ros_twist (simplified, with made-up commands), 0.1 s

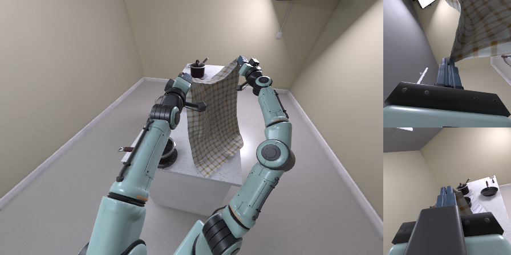R 303 -777 1416, 78 -59 20, -54 -80 -26, 2. L 347 -412 1419, 47 -88 7, 43 16 -89, 2. Camera 11 -62 1623, 48 -54 -69, -75 -67 0

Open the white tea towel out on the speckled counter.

right_twist: {linear: {x: 0.007, y: -0.001, z: 0.000}, angular: {x: 0.00, y: 0.00, z: 0.00}}
right_gripper: {position: 0.003}
left_twist: {linear: {x: 0.007, y: -0.001, z: 0.002}, angular: {x: 0.00, y: 0.00, z: 0.00}}
left_gripper: {position: 0.004}
